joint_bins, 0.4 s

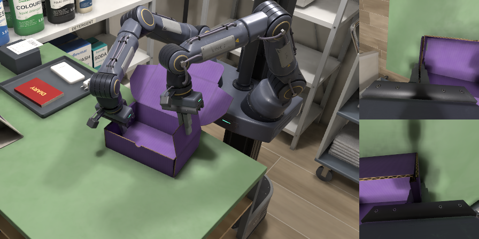R joints -3 62 23 49 -35 99 16, 565 -117 22, -33 -5 -94, 17 -99 -1, 9. L joints -32 43 -15 66 -21 88 34, 531 114 135, -5 25 -97, 17 -95 -25, 2. Torso joints 461. Base. Camera 1268 599 881, -64 -44 -63, -62 78 8

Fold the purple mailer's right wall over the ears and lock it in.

128 128 128 128 128 128 128 0 127 129 128 127 127 129 129 1 128 128 128 128
